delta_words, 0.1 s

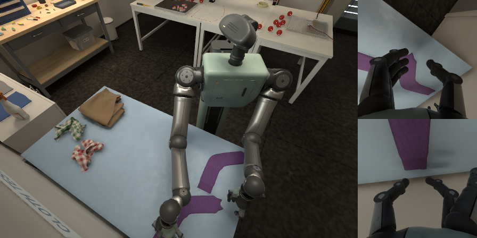R -66 924 40, -15 95 -27, 85 -2 -53, 34, tips 0 -27 145, 23 102 129, 0 25 146, -23 103 129. L 276 907 157, -7 99 -12, 0 -12 -99, 38, tips 0 29 145, 23 -27 146, 0 -27 147, -23 -27 146. Base. Camera 1824, 0 80 60, 100 0 0

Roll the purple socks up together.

R right 0 open 1t500500500i500500500m500500500r500500500 L right 2 down 6 near 15 ccw 1 tipright 2 open 1t500500500i500500500m500500500r500500500
